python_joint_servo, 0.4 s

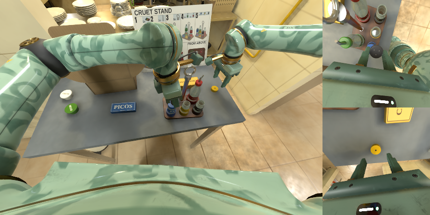R joints 109 40 -114 88 -117 92 -90, 553 -273 75, 5 -15 -99, 94 35 0, 59. L joints 91 16 -80 115 114 -103 50, 378 -38 142, 5 -26 -96, -98 -18 -1, 36. Torso joints 309. Base. Camera 146 3 468, 51 2 -86, 4 -100 0
right.servo_j([1.898, 0.690, -1.996, 1.541, -2.039, 1.603, -1.568])
right.gripper.move(0.059)
left.servo_j([1.594, 0.282, -1.402, 2.012, 1.992, -1.798, 0.878])
left.gripper.move(0.036)
torso.move(0.309)
base.move(0.000, 0.000, 0.000)

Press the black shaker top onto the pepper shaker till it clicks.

right.servo_j([1.849, 0.680, -1.999, 1.524, -2.061, 1.553, -1.546])
left.servo_j([1.675, -0.016, -1.454, 1.731, 1.856, -1.738, 1.275])
left.gripper.move(0.026)
